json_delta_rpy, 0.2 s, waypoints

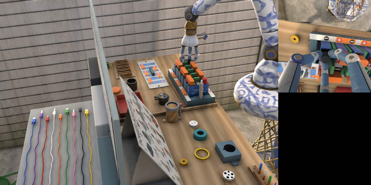R 378 -256 116, 0 0 -100, 36 93 0, 16, tips 0 -14 145, 15 9 146, -14 9 146. Base. Camera 857 1107 838, -12 -83 -54, -98 17 -5

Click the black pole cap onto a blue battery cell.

{"arm": {"position": {"x": 0.0, "y": 0.0, "z": -6.2}, "rotation": {"roll": 0.0, "pitch": 0.1, "yaw": 0.0}, "grip": 0.01, "thumb": {"thumb_x": 0.0, "thumb_y": 11.4, "thumb_z": -5.3}, "index": {"index_x": -14.5, "index_y": -9.1, "index_z": -7.6}, "middle": {"middle_x": 14.8, "middle_y": -7.4, "middle_z": -7.9}}}
